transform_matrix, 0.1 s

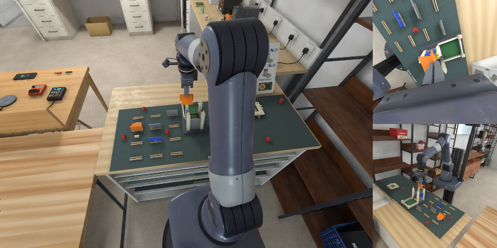R 558 7 237, 0 0 -100, 98 -18 0, 3. Base. Camera 13 137 747, 58 -14 -80, -23 -97 0
matrix: 0.177 0.984 -0.004 0.558 0.984 -0.177 0.003 0.007 0.002 -0.004 -1.000 0.237; gripper: 0.003
base: 0.000 0.000 0.000

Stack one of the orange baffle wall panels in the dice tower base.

matrix: 0.123 0.992 0.000 0.566 0.992 -0.123 -0.004 -0.026 -0.004 0.000 -1.000 0.233; gripper: 0.000
